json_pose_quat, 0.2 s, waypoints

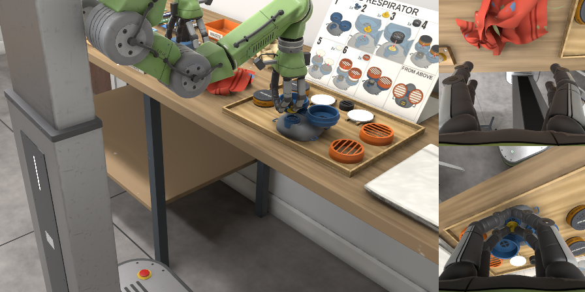R 395 -220 94, 0 0 -100, 31 95 0, 0, tips 18 -7 146, 18 6 146, -18 11 147, -18 -10 147. L 357 153 146, 0 0 -100, 0 -100 0, 126, tips 18 74 147, 18 -74 147, -18 -74 147, -18 74 147. Base. Camera -506 -1108 716, 53 68 -51, 79 -61 0
{"right": {"position": [0.395, -0.220, 0.094], "rotation": [0.002, 0.159, 0.987, -0.001], "gripper": 0.000, "thumb": [0.018, -0.007, 0.146], "index": [0.018, 0.006, 0.146], "middle": [-0.018, 0.011, 0.147], "ring": [-0.018, -0.010, 0.147]}, "left": {"position": [0.357, 0.153, 0.146], "rotation": [0.000, 1.000, 0.000, 0.000], "gripper": 0.126, "thumb": [0.018, 0.074, 0.147], "index": [0.018, -0.074, 0.147], "middle": [-0.018, -0.074, 0.147], "ring": [-0.018, 0.074, 0.147]}, "base": [0.000, 0.000, 0.000]}

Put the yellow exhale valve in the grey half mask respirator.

{"right": {"position": [0.399, -0.220, 0.073], "thumb": [0.018, -0.005, 0.145], "index": [0.018, 0.003, 0.144], "middle": [-0.018, 0.005, 0.144], "ring": [-0.018, -0.004, 0.145]}, "left": {"position": [0.357, 0.154, 0.146]}, "base": [0.001, 0.000, 0.001]}
